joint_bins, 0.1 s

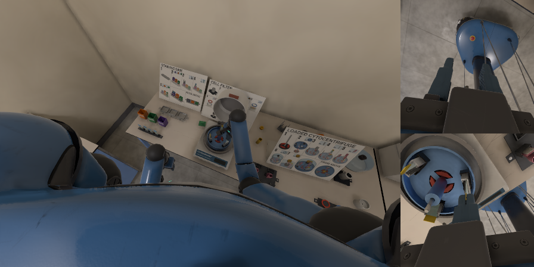R joints -18 13 96 0 -109 59, 488 -85 212, 0 0 -100, -66 -75 0, 0. L joints 3 -31 139 0 -108 1, 236 223 221, 0 0 -100, 6 -100 0, 44. Torso joints 828. Base. Camera 93 13 955, 46 10 -88, 20 -98 0

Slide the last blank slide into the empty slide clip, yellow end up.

128 127 127 128 129 128 0 128 128 128 128 128 128 119 128 128 128 128
